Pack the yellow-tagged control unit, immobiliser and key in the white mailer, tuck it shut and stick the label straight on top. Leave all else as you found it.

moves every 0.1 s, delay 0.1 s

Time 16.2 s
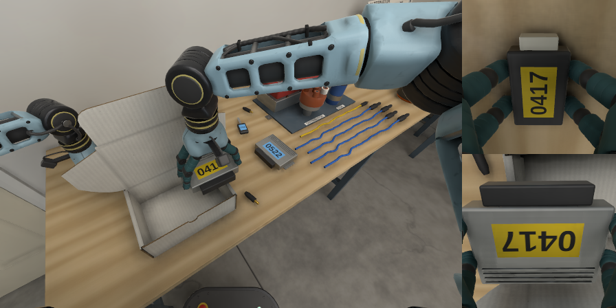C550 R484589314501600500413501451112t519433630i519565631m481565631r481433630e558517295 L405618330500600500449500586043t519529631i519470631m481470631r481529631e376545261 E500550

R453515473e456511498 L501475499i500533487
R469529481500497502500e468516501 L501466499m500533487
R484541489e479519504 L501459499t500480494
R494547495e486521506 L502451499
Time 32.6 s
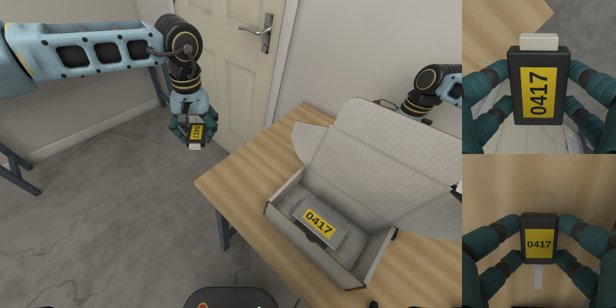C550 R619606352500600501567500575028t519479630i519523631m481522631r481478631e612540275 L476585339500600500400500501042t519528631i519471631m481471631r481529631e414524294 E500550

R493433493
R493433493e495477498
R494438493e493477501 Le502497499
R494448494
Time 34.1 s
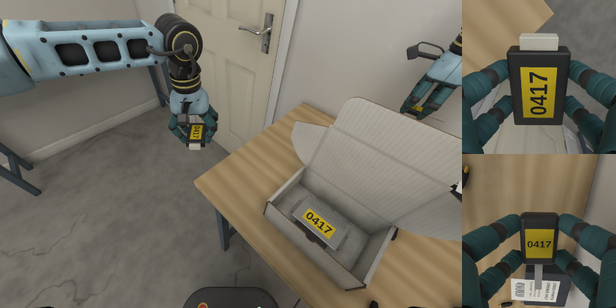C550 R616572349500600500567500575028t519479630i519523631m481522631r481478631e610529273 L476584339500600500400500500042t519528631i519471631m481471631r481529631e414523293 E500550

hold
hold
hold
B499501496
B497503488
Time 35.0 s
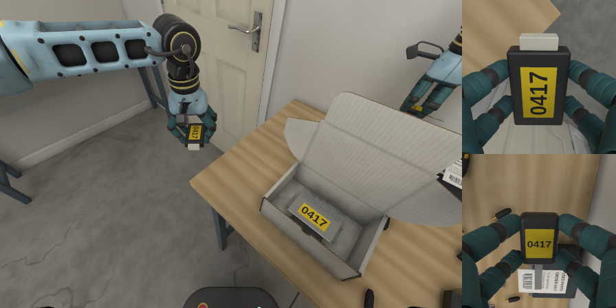C550 R616572349500600500567500575028t519479630i519523631m481522631r481478631e610529270 L476585339500600500400500500042t519528631i519471631m481471631r481529631e415523294 E500550

B484518437
B483520431
B481522425
B481523421
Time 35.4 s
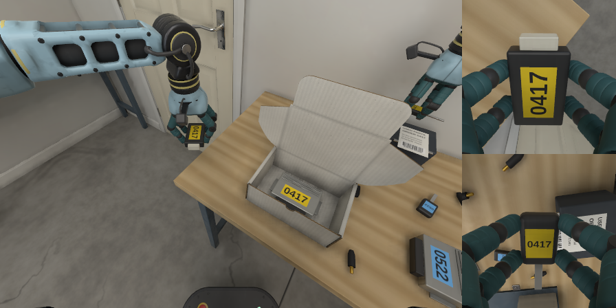C550 R616572349500600500567500575028t519479630i519523631m481522631r481478631e610529273 L476585339500600500400500500042t519528631i519471631m481471631r481529631e414523293 E500550

B480523419
B480523420
B480523421
L499499499 B482522424
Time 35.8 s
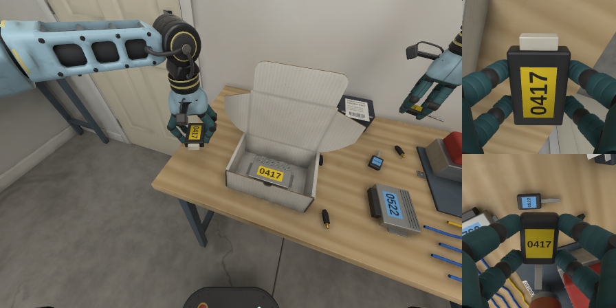C550 R616572349500600500567500575028t519479630i519523631m481522631r481478631e610529269 L476585339500600500400500500042t519528631i519471631m481471631r481529631e415524295 E500550

B483520429
B484518436
B486516444
B488514453
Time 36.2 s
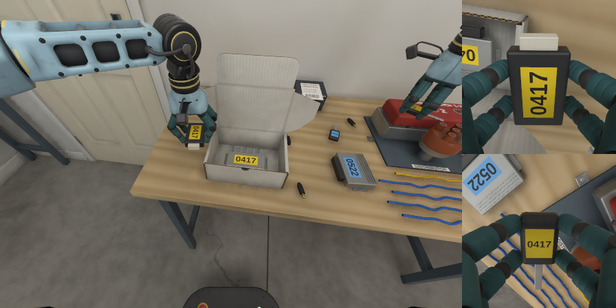C550 R616572349500600500567500575028t519479630i519523631m481522631r481478631e610529274 L476585339500600500400500500042t519528631i519471631m481471631r481529631e414524293 E500550

B490511463
B493507474
B497504485
hold
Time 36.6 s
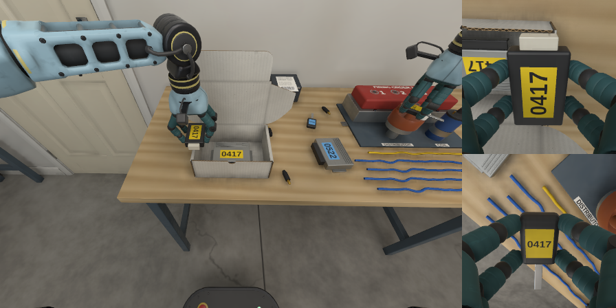C549 R616571350500600500567500575028t519479630i519523631m481522631r481478631e610530274 L476584340500600500400500500042t519528631i519471631m481471631r481529631e415524294 E500550

hold
hold
hold
hold
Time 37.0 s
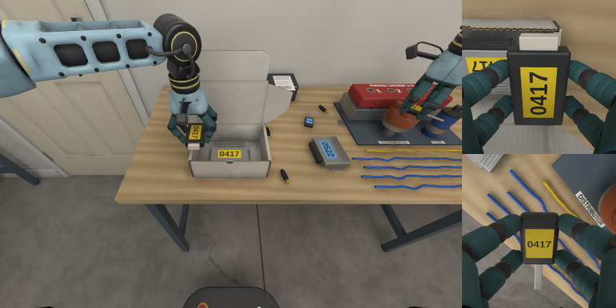C550 R616572349500600500567500575028t519479630i519523631m481522631r481478631e610529273 L476585339500600500400500500042t519528631i519471631m481471631r481529631e414523293 E500550

hold
hold
L509502506
L519506513
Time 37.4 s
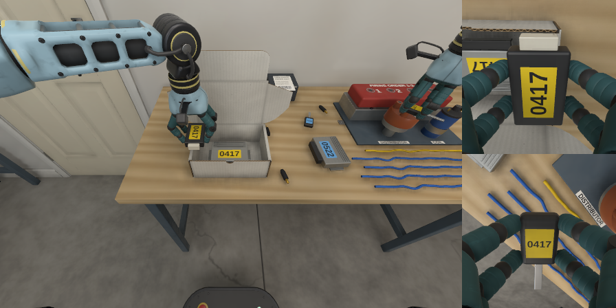C550 R616572349500600500567500575028t519479630i519523631m481522631r481478631e610529273 L476584339500600500400500500042t519528631i519471631m481471631r481529631e414523293 E500550

L530511521
L535518524
L530527521t500482496i500533486m500533486r500468487
L520536514501501500500
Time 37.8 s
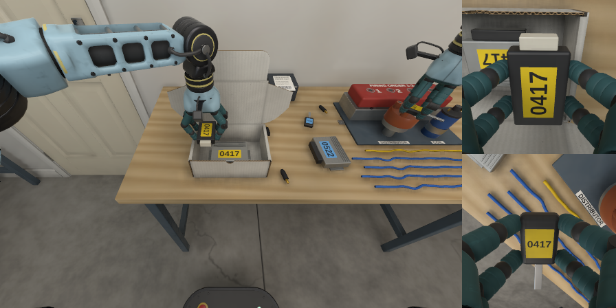C550 R616572349500600500567500575028t519479630i519523631m481522631r481478631e610529273 L485589346500600499400500500042t519529631i519471631m481471631r481529631e427528299 E500550

L509542507
L503543502
L500537500
L499529499
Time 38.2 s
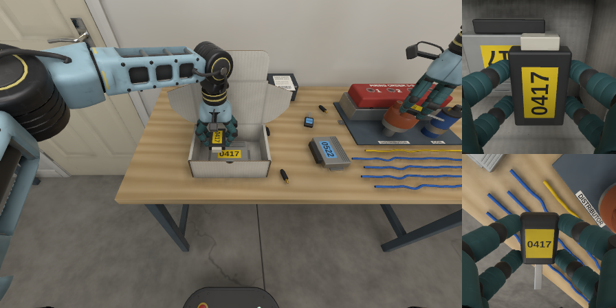C550 R616572349500600500567500575028t519479630i519523631m481522631r481478631e610529273 L489602349500600499400500501042t519529631i519472630m481472630r481529631e431534301 E500550

L499524499
Rt500519493m500468484 L499520498
L499513498
hold
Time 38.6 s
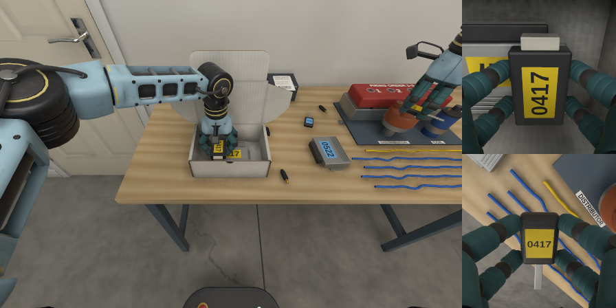C550 R616572349500600500567500575028t519479630i519523631m481522631r481478631e610529273 L489611349500600500400500501042t519529631i519472630m481472630r481529631e431537302 E500550

hold
L499500499
hold
hold
R486501498500492500500 Lt500490498i500517495m500517495r500482495
